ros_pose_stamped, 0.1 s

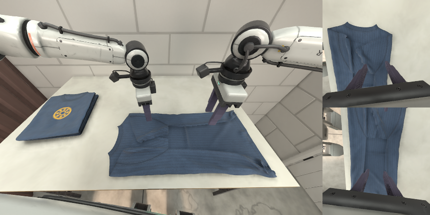R 445 -142 181, 5 -2 -100, 100 5 5, 52. L 472 119 132, 9 -2 -100, 94 32 8, 67. Base. Head 8 46. Camera 150 12 503, 69 10 -72, 14 -99 0
right_pose: {position: {x: 0.4448, y: -0.1418, z: 0.1805}, orientation: {x: 0.689, y: 0.724, z: 0.011, w: 0.026}}
right_gripper: {position: 0.0520}
left_pose: {position: {x: 0.4715, y: 0.1188, z: 0.1316}, orientation: {x: 0.584, y: 0.810, z: 0.019, w: 0.043}}
left_gripper: {position: 0.0669}
base: {forward: 0.0000, left: 0.0000, turn_left: 0.000}
head: {pan: 0.141, tilt: 0.799}

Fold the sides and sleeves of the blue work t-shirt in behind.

right_pose: {position: {x: 0.4314, y: -0.1605, z: 0.1754}, orientation: {x: 0.664, y: 0.748, z: 0.004, w: 0.011}}
right_gripper: {position: 0.0550}
left_pose: {position: {x: 0.4415, y: 0.1059, z: 0.1196}, orientation: {x: 0.538, y: 0.843, z: 0.008, w: 0.018}}
head: {pan: 0.142, tilt: 0.799}
